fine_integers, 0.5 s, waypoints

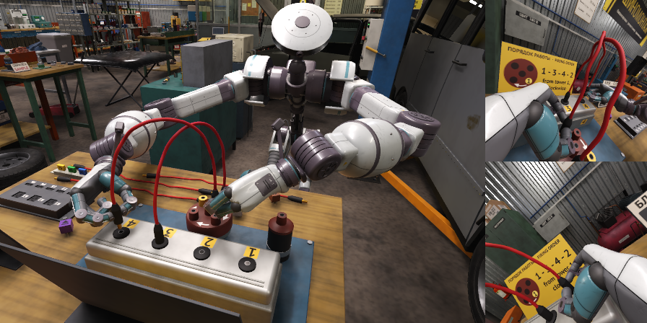R 1087 -229 157, 36 88 -30, 93 -37 2, 3, tips 24 41 134, 27 72 135, 9 56 78. L 967 -69 150, -14 -77 -62, -98 19 -2, 5, tips 25 -37 134, 27 -69 136, 9 -56 78. Base. Camera 1450 140 536, -85 -25 -47, -29 96 2
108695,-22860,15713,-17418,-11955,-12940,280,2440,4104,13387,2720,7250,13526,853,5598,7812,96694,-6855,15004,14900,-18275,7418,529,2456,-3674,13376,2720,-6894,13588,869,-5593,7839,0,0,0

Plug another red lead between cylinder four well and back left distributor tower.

108612,-22989,14644,-17545,-12017,-12809,0,2623,4922,13082,2882,6340,13019,855,5596,7823,96663,-6851,14020,14897,-18279,7427,0,2575,-4509,13076,2877,-5995,13091,871,-5591,7850,4,-1,1
